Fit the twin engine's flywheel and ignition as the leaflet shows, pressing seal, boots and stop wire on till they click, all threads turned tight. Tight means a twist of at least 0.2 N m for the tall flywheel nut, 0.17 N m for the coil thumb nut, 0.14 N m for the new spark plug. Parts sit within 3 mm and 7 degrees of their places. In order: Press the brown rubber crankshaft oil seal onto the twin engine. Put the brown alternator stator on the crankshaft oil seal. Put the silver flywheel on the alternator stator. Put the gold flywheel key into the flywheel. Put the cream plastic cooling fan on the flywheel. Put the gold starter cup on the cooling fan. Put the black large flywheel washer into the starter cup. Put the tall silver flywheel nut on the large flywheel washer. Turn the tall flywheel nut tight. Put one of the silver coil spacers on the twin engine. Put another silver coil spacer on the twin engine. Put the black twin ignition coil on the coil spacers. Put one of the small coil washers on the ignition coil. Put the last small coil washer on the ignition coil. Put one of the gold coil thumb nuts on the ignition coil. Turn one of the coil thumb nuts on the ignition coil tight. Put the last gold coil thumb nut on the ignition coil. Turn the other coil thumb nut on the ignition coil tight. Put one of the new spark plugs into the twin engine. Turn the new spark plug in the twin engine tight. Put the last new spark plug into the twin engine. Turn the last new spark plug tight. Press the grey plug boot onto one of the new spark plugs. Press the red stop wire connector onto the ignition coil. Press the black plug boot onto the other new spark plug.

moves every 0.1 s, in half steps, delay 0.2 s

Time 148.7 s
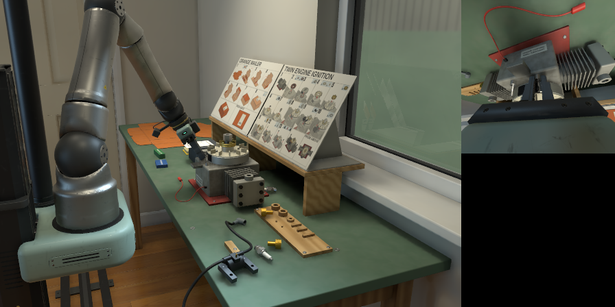C517 R476608593550586506489500599012e420491534

R500502500
hold
R496494500
R484474498
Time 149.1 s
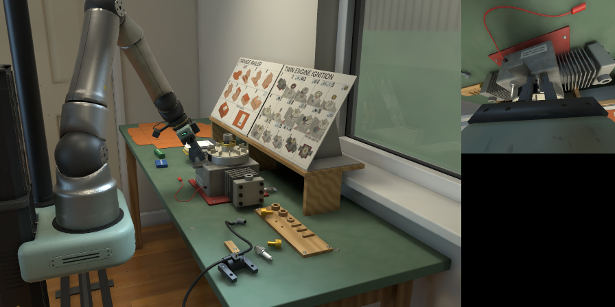C517 R476609593550586506489500599020e420491534

R476456490500504502500
R478452464498518504500
R490460436498534508500
R502474406498550510500
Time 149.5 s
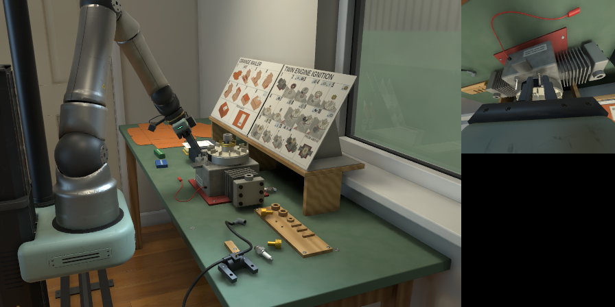C517 R473602591549587504491500600020e419488530

R514490386498562512500
R520508380500566514500
R524518380502568514500
R526520380502568514500
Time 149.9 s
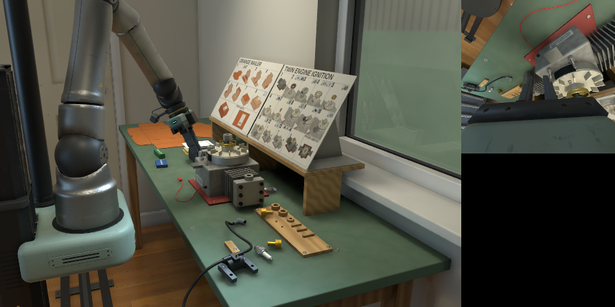C517 R474598570540590486530502595020e420483519

R526520384504566514500
R526520386506566512500
R526520388508566512500
R526520388510564512500
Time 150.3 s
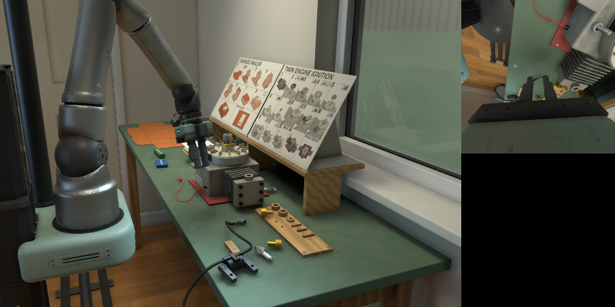C517 R480602544519594473573505568020e425482514

R526520388510564510500
R526520390510566508500
R528520392510566506500
R528518392512564504500
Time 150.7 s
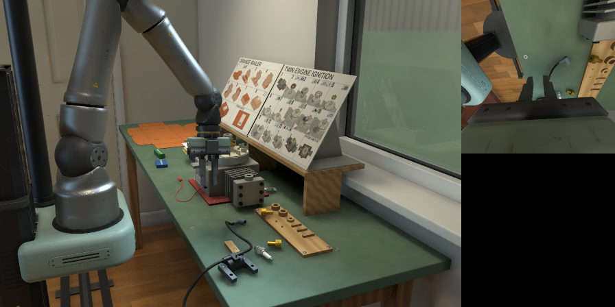C517 R486606519498597476596508525020e432481508

R528518392512564502500
R530518394512566500500
R532520394514566498500
R534520394514564496500
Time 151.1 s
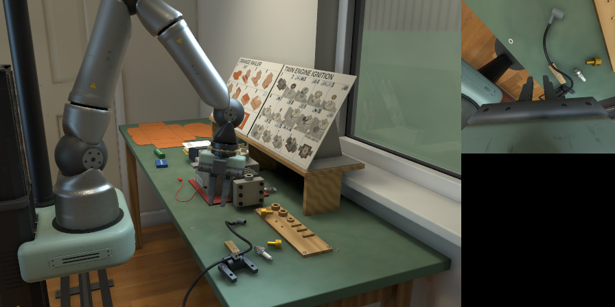C517 R492611495486598490596511476020e441483504

R534520394512564496500
R534520400512562496500
R528526414510552496500
R514538452506530498500
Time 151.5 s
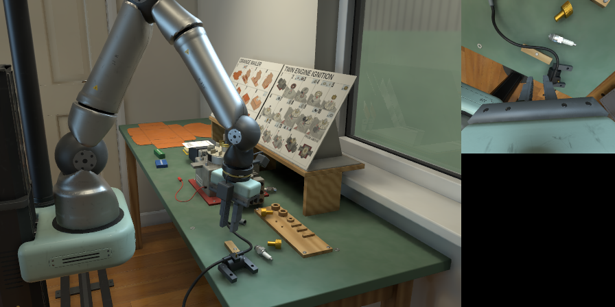C517 R500615472487599507574514434020e455487498

R502540488502510498500
R498522502
hold
R500500502
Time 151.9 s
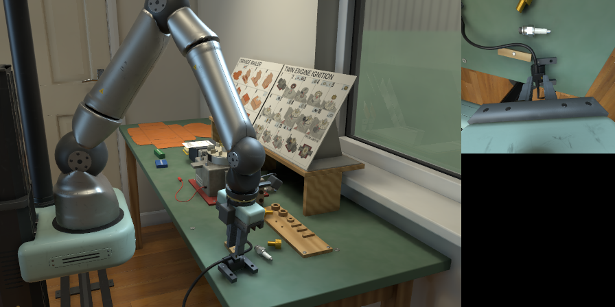C517 R502623463490599514560517421020e467492492

hold
R500500500
R500500500500500500529
hold
hold
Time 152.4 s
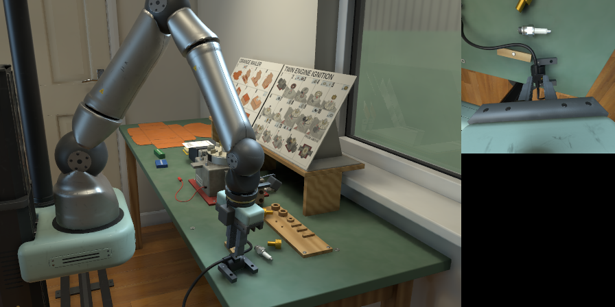C517 R502623463491599513560516422020e467493492

hold
hold
R498518502500500504500
R496540504502502506500
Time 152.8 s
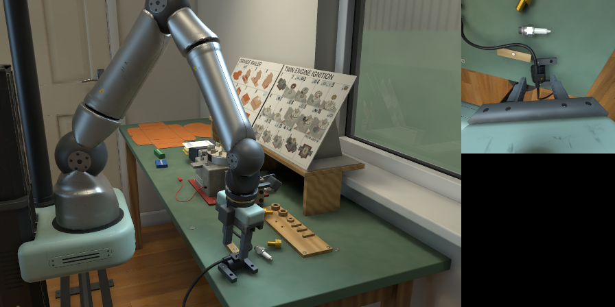C517 R503623463491599513560516421049e467493492

R496548504502502506500
R496542504
R498528504
hold
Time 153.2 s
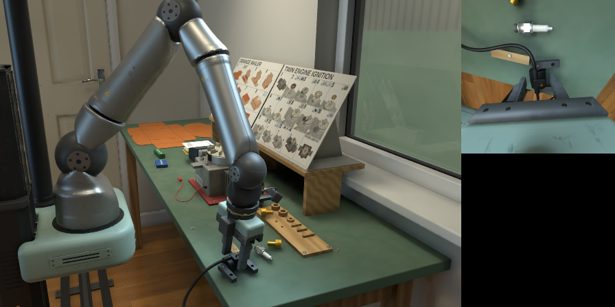C517 R502631464487598515558519421049e473497491

hold
hold
R500500500500500500474
hold
hold
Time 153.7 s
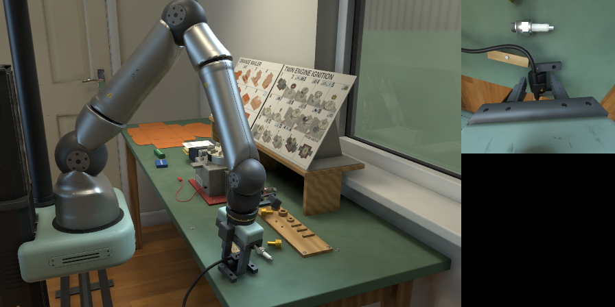C517 R502633465487598514558519421049e475499491

hold
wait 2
R500480500
R498460500500498500500
R492446500500488498500
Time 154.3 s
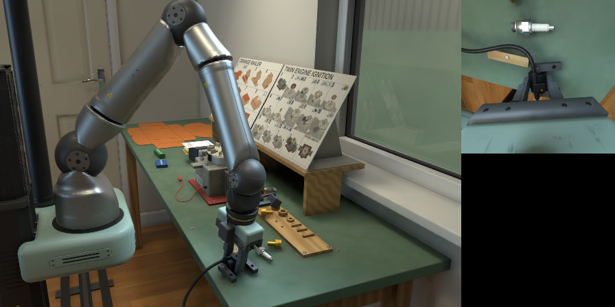C517 R501633465487598515558519421035e475499491

R486440498498478496500
R476436496498468496500
R472434496498458494500
R472434498498454494500
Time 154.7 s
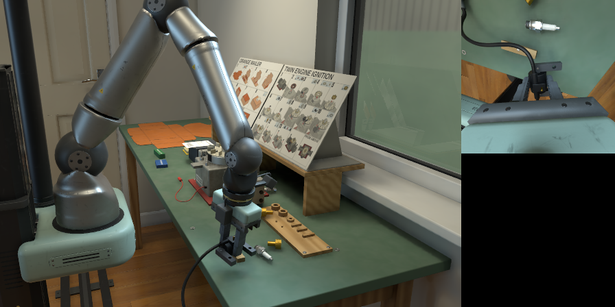C517 R499621464488599512568517428035e466492492

R472436502498454494500
R474436504498452494500
R478436508500452494500
R482438512500450494500
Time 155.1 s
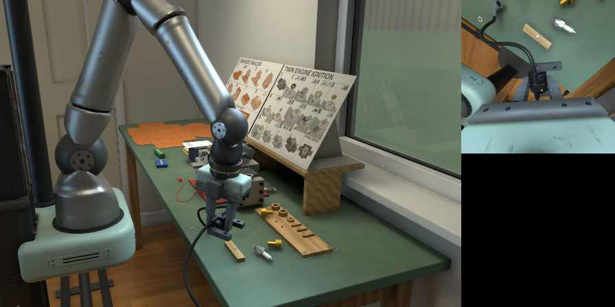C517 R493607464490599507589512456035e447483490

R484440514498450492500
R484438514498450492500
R484440514498450492500
R486446514498454494500
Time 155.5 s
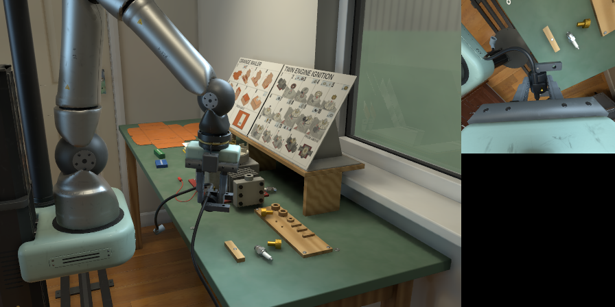C517 R489593467494600503600506493035e427477483

R488456512498464496500
R494474506500480498500
hold
hold
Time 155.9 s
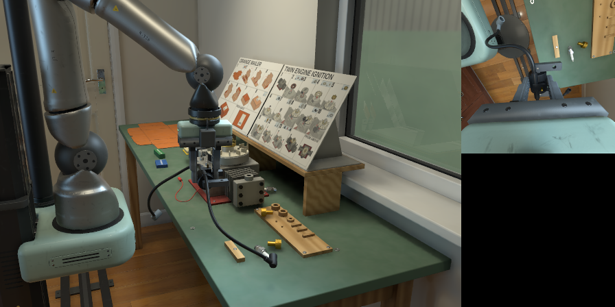C517 R486582469498600500597502523035e410477476

hold
hold
hold
hold
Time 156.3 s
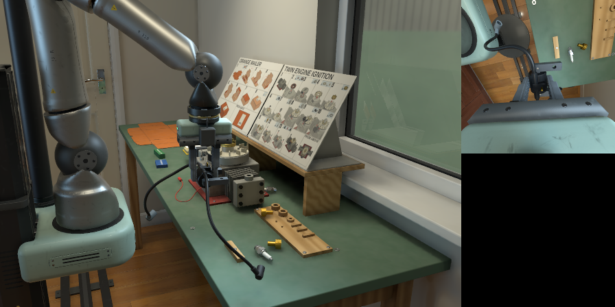C517 R486582469498600501597502524035e409477476

hold
hold
hold
hold
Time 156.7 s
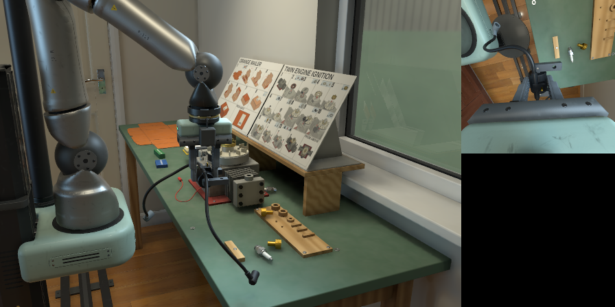C517 R486582469498600501597502524035e409477476

hold
hold
hold
hold
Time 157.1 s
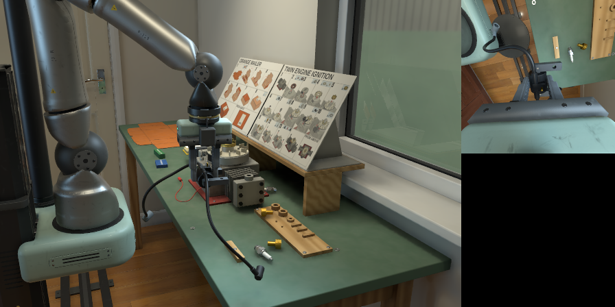C517 R486582469498600501597502524035e410477476

hold
hold
hold
hold
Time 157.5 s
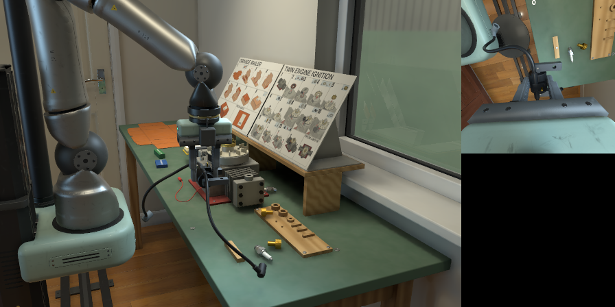C517 R486582469498600501597502524035e410477476

hold
hold
hold
hold
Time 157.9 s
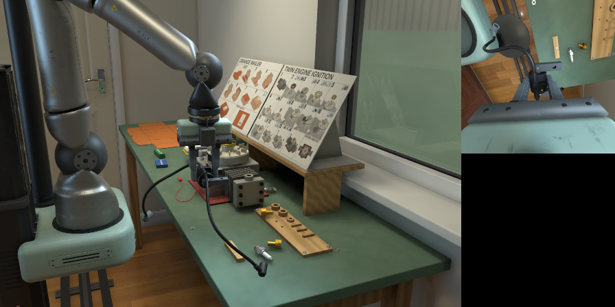C517 R486582469498600501597502524035e410477476

hold
hold
R498498504
R488496526500498500500
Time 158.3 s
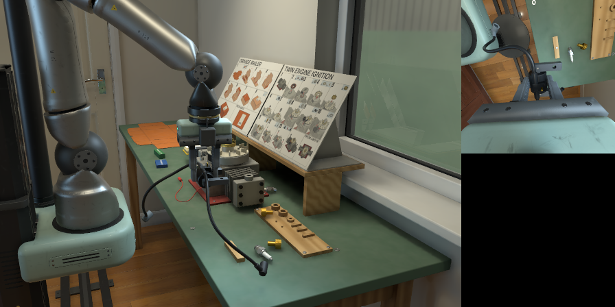C517 R486582469498600501597502524035e410477476

R474494550
R464494568500498500500
R460494576500496500500
R458494580
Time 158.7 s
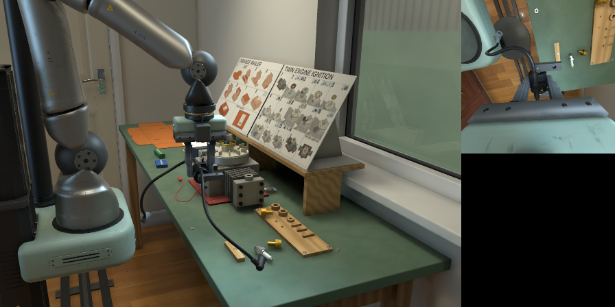C517 R482581477498600500597502525035e406477474

R456494580500498500500e470508478
R458492580500498500500
R458492580502496500500
R456494580502496500500
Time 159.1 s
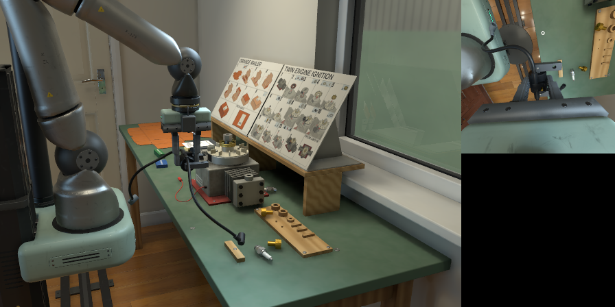C517 R473580494499600499596501527035e398479470

R456494580
R458492580500498500500
R458492582502496500500
R458494582502496500500
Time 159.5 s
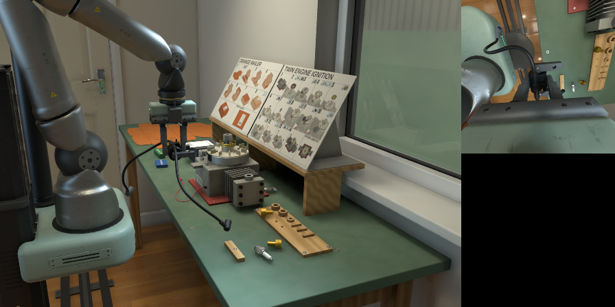C517 R463579512499600499596501529035e395480468

R458494582
R458494582500498502500e528492514
R460494582500496500500
R462500582502496500500
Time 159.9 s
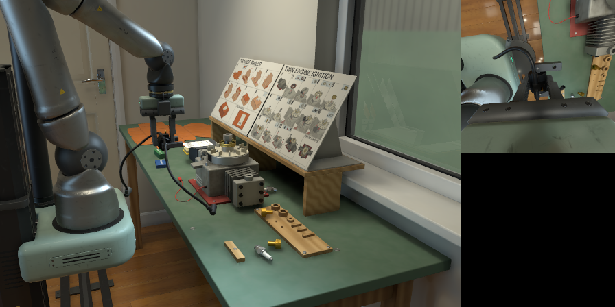C517 R454578529500600499595500532035e397479470

R464504584
R468510584502498500500
R470518584500496500500
R472522584500496500500
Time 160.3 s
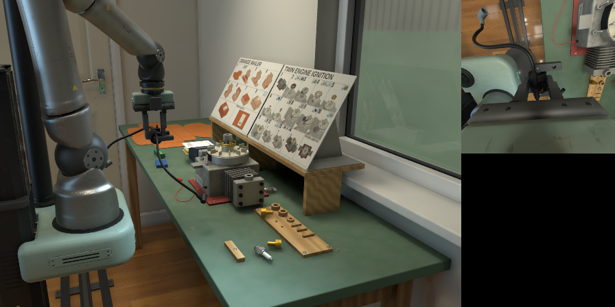C517 R445578547500600499594500534035e404477476

R478522584
R494524574502498500500
R516528562
R546532548
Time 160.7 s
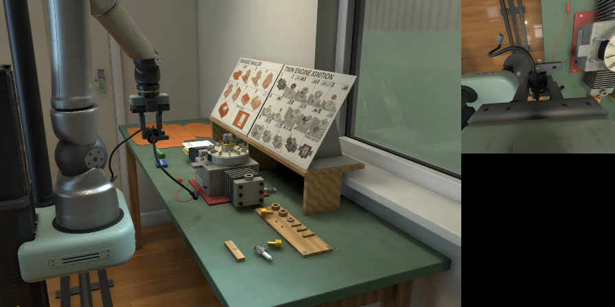C517 R440583565501600499593500536035e415477490

R568534536
R578534530
R580532530
R582524530500498500500
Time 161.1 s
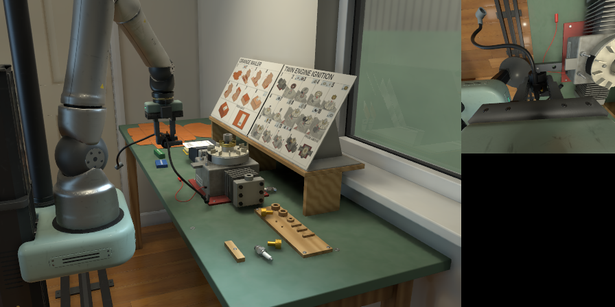C517 R450591575500600500593500536035e426479503

R580516528
R560520520
R534526512
R514516506
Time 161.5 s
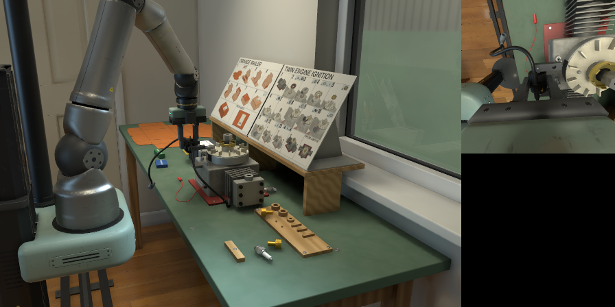C517 R467596581500600500593500537035e437484513

R504504502
hold
hold
hold
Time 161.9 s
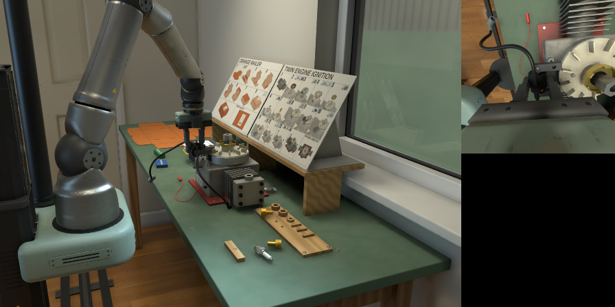C517 R470600583500600500593500537035e441486517

hold
hold
hold
hold
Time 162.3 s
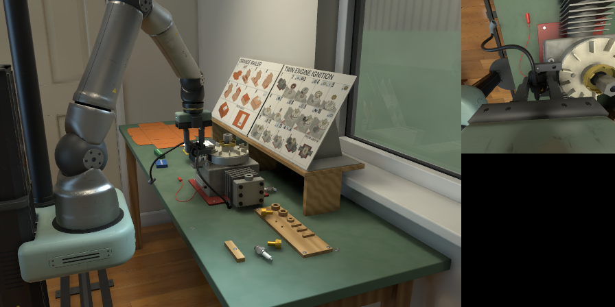C517 R470600583500600500593500537035e441486517

hold
hold
hold
hold
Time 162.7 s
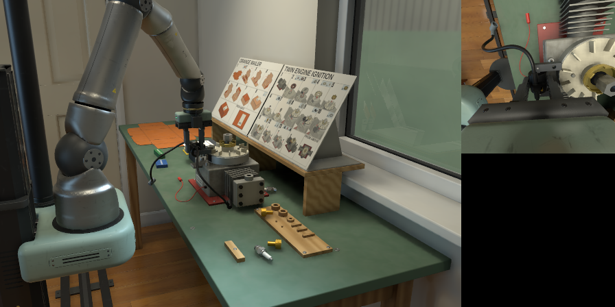C517 R470600583500600500593500537035e441486517

R500500500
R500502500
R500506500
R500508500
R500510500
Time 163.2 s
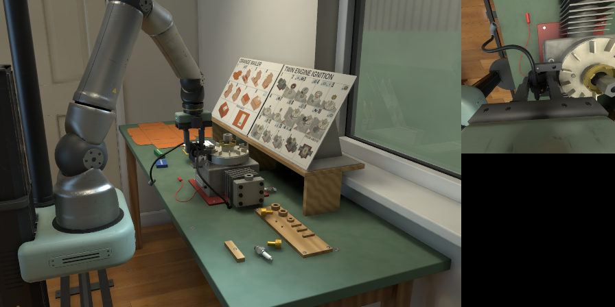C517 R470600583500600500593500537035e441486517

R500510500
R500510500
R500508500
R500508500
